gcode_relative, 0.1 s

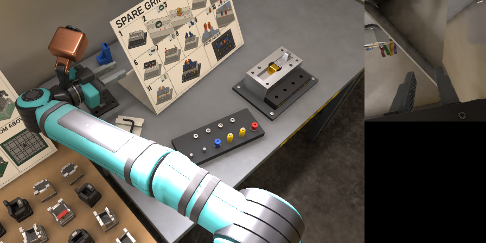R 913 -176 160, -16 -97 -16, 99 -17 0, 30. Camera 428 200 823, 32 -44 -84, -81 -59 0

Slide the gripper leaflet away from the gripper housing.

G91 G1 X-0.6 Y-0.2 Z0.2 A-0.1 B0.1 C-0.2 S29.6
